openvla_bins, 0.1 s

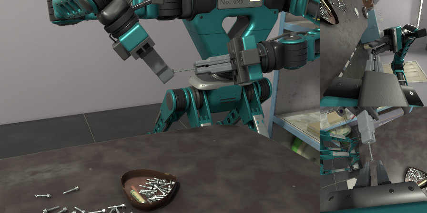R 9 -70 784, 61 69 40, 18 37 -91, 20. L 86 -82 796, -98 17 -12, -18 -98 3, 5. Camera 404, -1 -93 -38

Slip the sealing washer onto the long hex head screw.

127 128 127 126 123 141 54 128 128 128 128 128 128 0
